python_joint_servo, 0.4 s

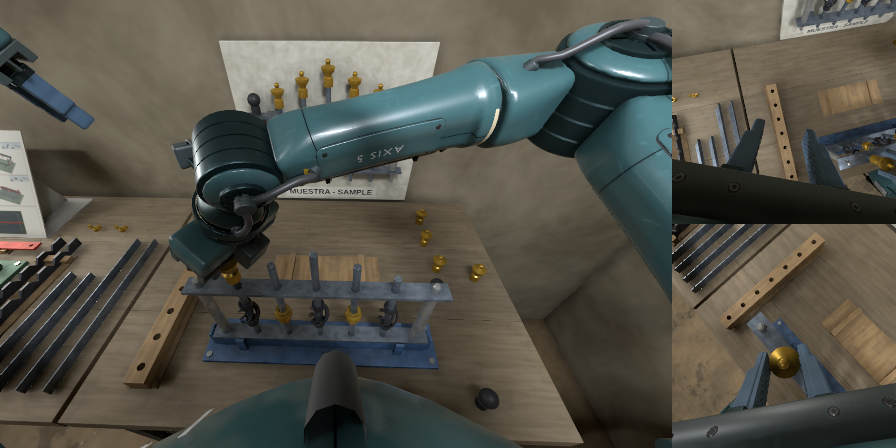R joints 106 2 -94 107 -97 65 52, 346 157 273, 25 39 -89, 85 -52 1, 32. L joints 123 70 -94 93 -77 91 -1, 487 375 424, 39 -18 -90, -45 -89 -1, 44. Torso joints 431. Base. Head 0 43. Camera 112 0 564, 73 0 -69, 0 -100 0
right.servo_j([1.856, 0.027, -1.634, 1.871, -1.695, 1.126, 0.906])
right.gripper.move(0.032)
left.servo_j([2.149, 1.213, -1.640, 1.615, -1.336, 1.587, -0.018])
left.gripper.move(0.044)
torso.move(0.431)
base.move(0.000, 0.000, 0.000)
head.move(-0.002, 0.755)

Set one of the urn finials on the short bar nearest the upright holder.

right.servo_j([1.846, 0.026, -1.645, 1.876, -1.712, 1.118, 0.916])
right.gripper.move(0.000)
left.servo_j([2.149, 1.213, -1.640, 1.614, -1.336, 1.586, -0.019])
